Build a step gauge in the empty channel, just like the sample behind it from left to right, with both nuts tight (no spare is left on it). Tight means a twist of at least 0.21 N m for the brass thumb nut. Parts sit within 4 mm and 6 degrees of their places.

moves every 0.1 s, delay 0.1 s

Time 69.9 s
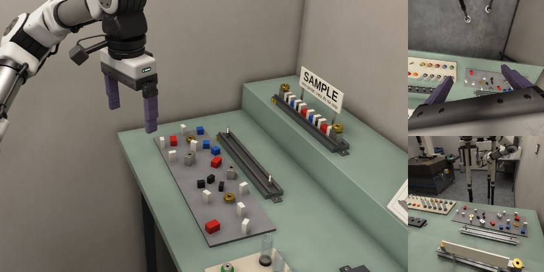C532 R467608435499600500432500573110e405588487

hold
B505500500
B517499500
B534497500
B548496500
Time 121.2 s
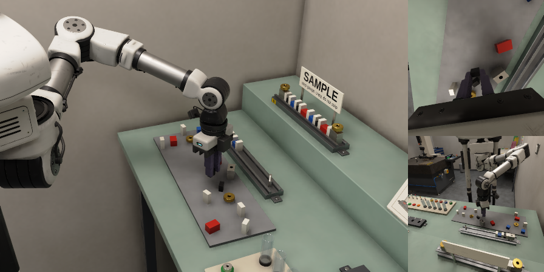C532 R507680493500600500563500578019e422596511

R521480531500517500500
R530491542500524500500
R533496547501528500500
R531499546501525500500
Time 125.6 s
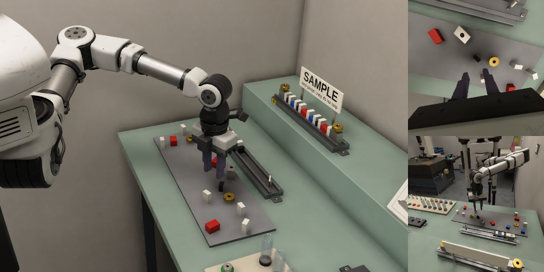C532 R506675481501600501571500430032e423603513

R488509475499503501500
R494511486
R498509495
R499505499
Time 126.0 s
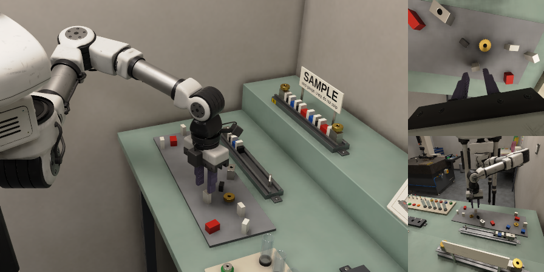C532 R502679472500600500568500426032e424603513

hold
R500500500
hold
hold
R500504500500501500500
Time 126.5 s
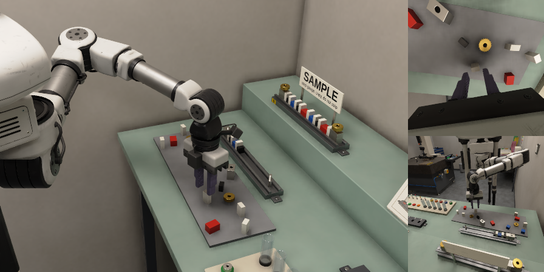C532 R502679472500600500568500426032e424603513

R501509501500503500500
R501514501
R500516501
R500514500
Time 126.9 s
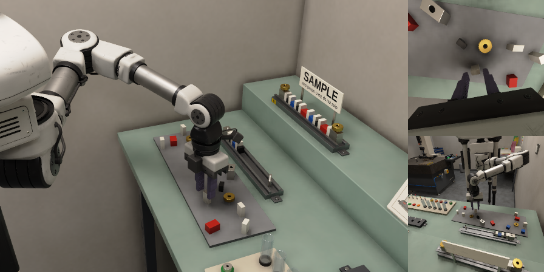C532 R502683472500600500566500425032e425605514

R500509500
R500504500
hold
hold
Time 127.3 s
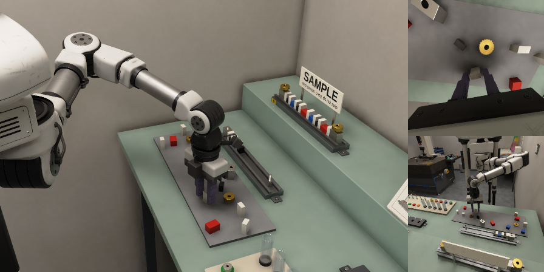C532 R502686472500600500566500425032e425607514

hold
R500500500500500500479
hold
hold
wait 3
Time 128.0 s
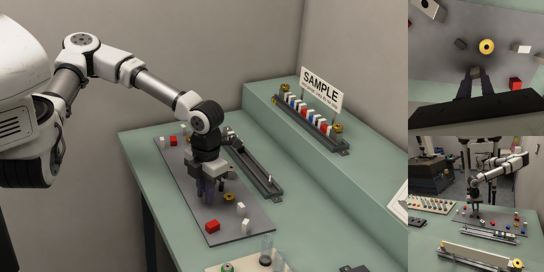C532 R502686472500600500566500425019e425607514

R500495500
R500487500
R502476502500498500500
R504467507500494500500
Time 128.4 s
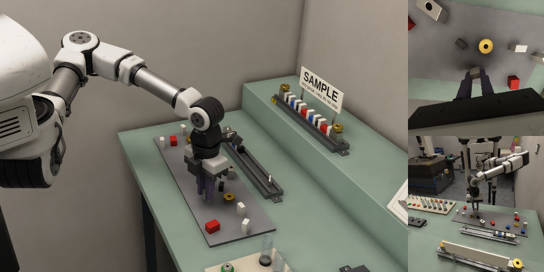C532 R502683472500600500566500425019e425606514

R510468519500485500500e496488497
R519478535500473500500
R525490546500463500500
R528496550500456500500
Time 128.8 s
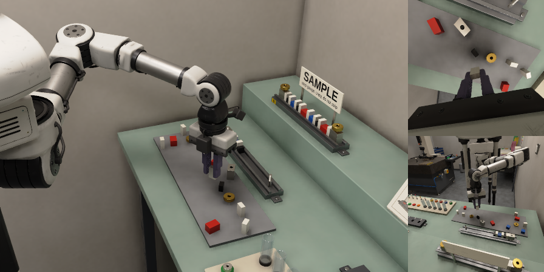C532 R507672482500600500584500445019e423601513

R529498552500453499500
R529499554500452499500
R528500554501455499500
R528500551501462500500
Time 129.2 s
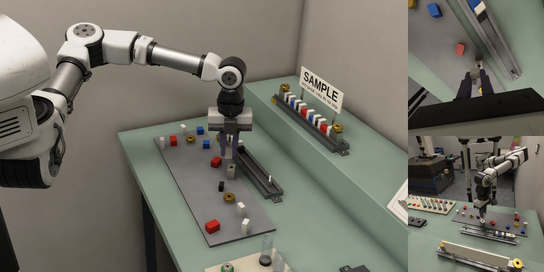C532 R519672503500600499600500508019e429600512

R525500545501474500500
R521503537501487500500
R515505527501496499500
R509508516
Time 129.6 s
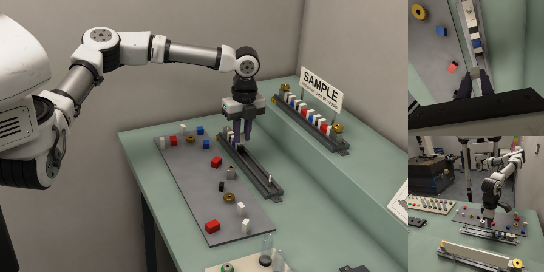C532 R528673520499600500592501538019e438603511

R504508507
hold
hold
hold
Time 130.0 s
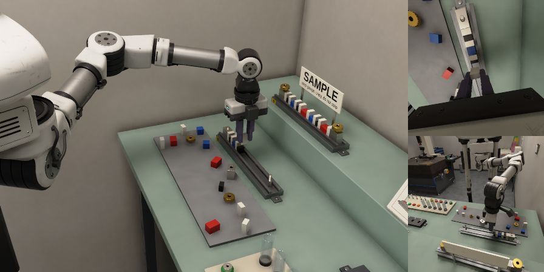C532 R530675523500600500592500538019e441605511

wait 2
R500506500
R500512500
R500518500
R500519500
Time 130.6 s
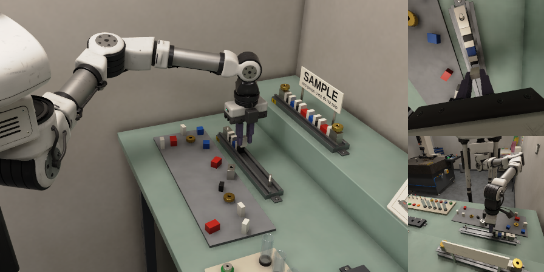C532 R529678523500600500592500538019e441606511

R500516500
R500512500
R500508501500499500500
R499506502
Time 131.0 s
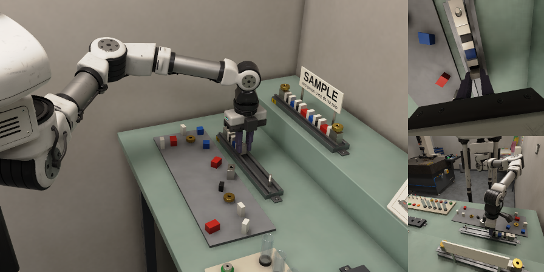C532 R529684523500600500592500538019e441609511

hold
hold
R500501501
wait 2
R500501501500500500515
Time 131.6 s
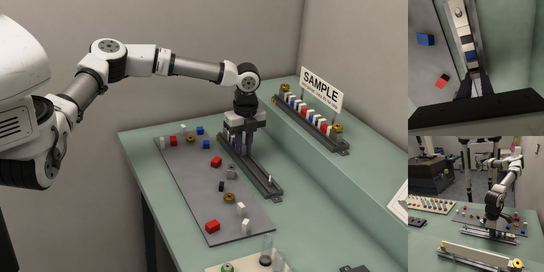C532 R529685523500600500592500539019e441610512

R500501501500500500513
hold
hold
R500499500
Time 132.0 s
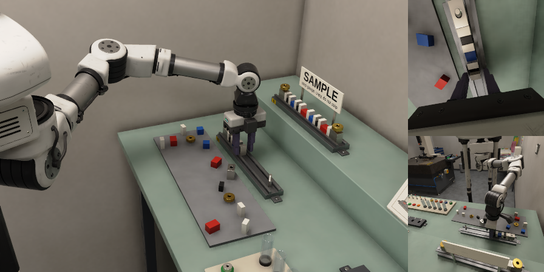C532 R529686524500600500592500539034e441610512

R500493499
R499486499500502500500
R494478497500513500500
R487475494500526500500
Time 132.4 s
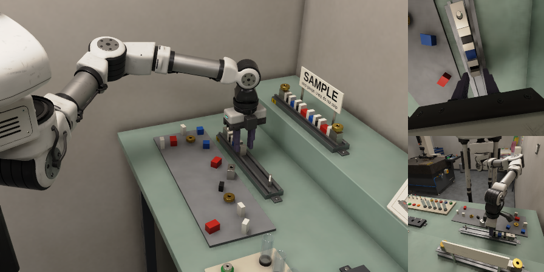C532 R529682523500600500593500537032e441609511

R481480490501537500500
R477490488501542500500
R474498487500544501500
R472501486500543501500e473504505
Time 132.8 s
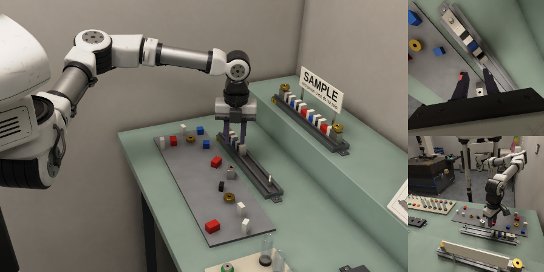C532 R521675519501600500599499485032e433605512

R473505486500531501500e473504504
R475509487500517500500e476504503
R483511491e485504502
R492511496
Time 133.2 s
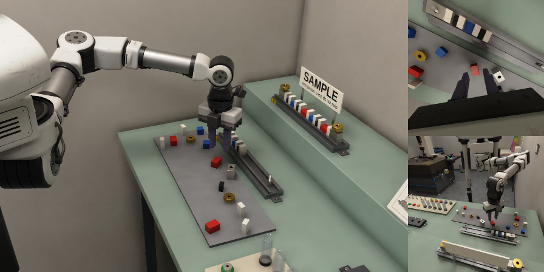C532 R511677514501600500586500450032e422606514

R498507499499500501500
hold
R500500500500500500500
R500500500
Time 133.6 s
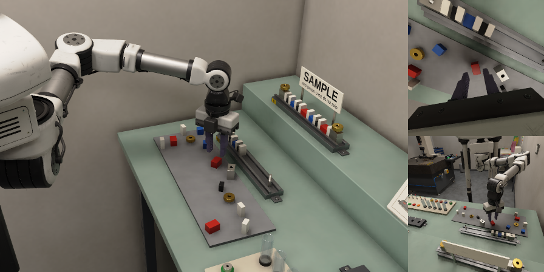C532 R510680513500600500586500449032e420607514

hold
hold
R500505500
R500510500500501500500
R500516500
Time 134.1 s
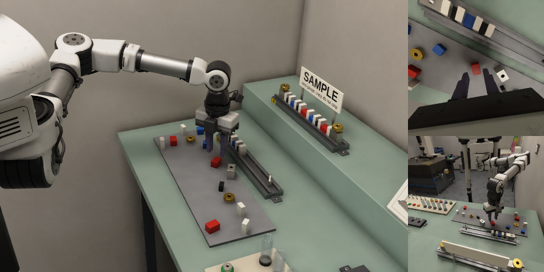C532 R510680513500600500586500450032e420607514

R500518500
R500515500
R500509500
R500504501
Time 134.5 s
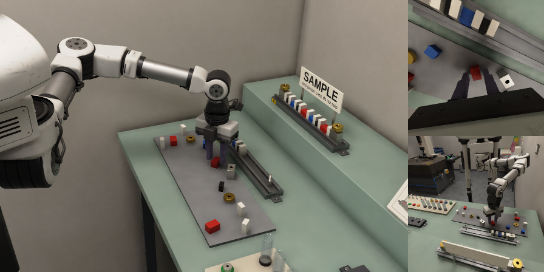C532 R510687513500600500586500449032e421611515

R500502500
hold
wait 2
R500500500500500500479
hold
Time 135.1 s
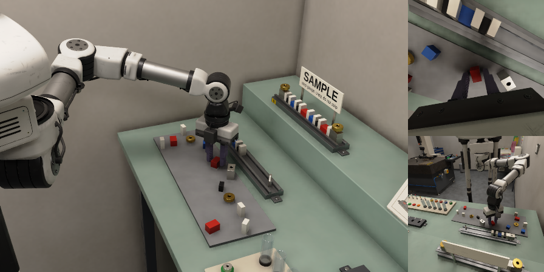C532 R510688513500600500586500449032e421611515

hold
hold
hold
hold
hold
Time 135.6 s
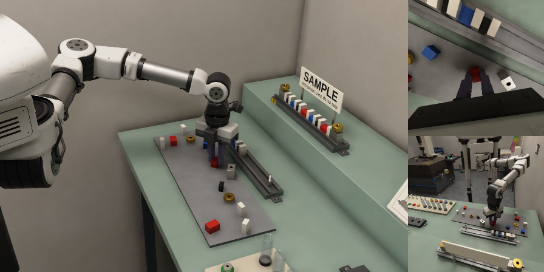C532 R510688513500600500586500449019e421611515

hold
R500496500
R500488500
R501477501500496500500
R504467501500488500500
R511466503500476500500
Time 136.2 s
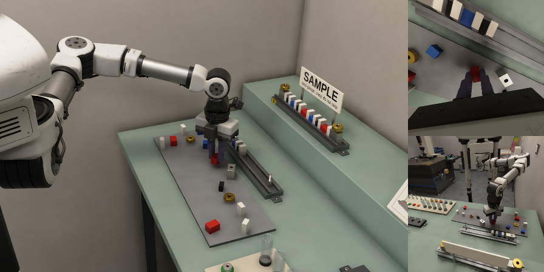C532 R510683513500600500587500450019e421609515

R520476505499464500500
R527488507499456500500
R530495508500454500500
R532499508500460500500
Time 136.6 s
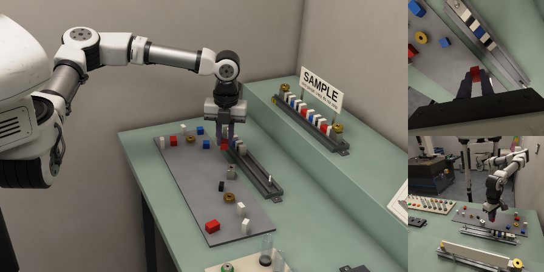C532 R517673515500600499600500493019e427603513

R533502508500470499500
R527505507500482499500
R517508505
R507507502
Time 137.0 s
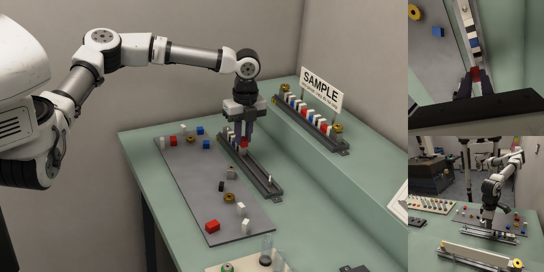C532 R529674519500600499593500537019e440604510

hold
R500501500
hold
hold
hold
